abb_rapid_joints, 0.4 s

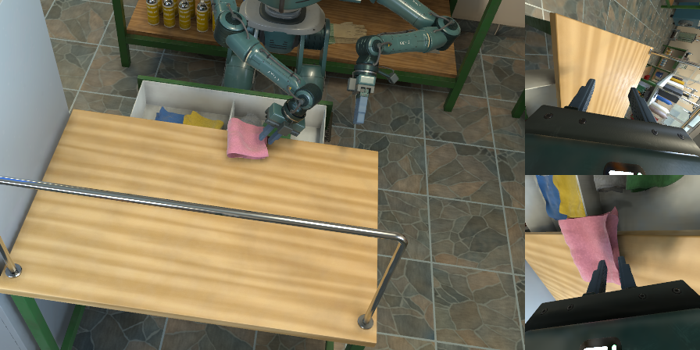R joints 84 -14 -102 45 76 -102 53, 520 10 835, 5 -48 -88, -9 87 -48, 21. L joints 48 65 -50 129 37 -74 -31, 503 264 947, 76 -1 -65, 65 0 76, 60. Torso joints 339. Base. Camera 1728 38 2210, -61 -1 -79, -11 99 7
T_ROB_R: MoveAbsJ [83.7,-14.4,-102.0,44.6,76.2,-101.8,53.2], vmax, fine, tool0;
T_ROB_R: g_MoveTo 21.2;
T_ROB_L: MoveAbsJ [48.3,64.6,-49.6,129.0,36.5,-73.5,-31.2], vmax, fine, tool0;
T_ROB_L: g_MoveTo 60.3;
Set_torso [338.6];
Set_base [0.0,0.0,0.0];

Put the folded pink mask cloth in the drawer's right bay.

T_ROB_R: MoveAbsJ [84.4,-13.9,-99.4,45.9,77.2,-100.9,54.3], vmax, fine, tool0;
T_ROB_R: g_MoveTo 25.3;
T_ROB_L: MoveAbsJ [48.3,64.6,-49.6,129.0,36.5,-73.6,-31.2], vmax, fine, tool0;
Set_base [-0.1,0.0,0.0];
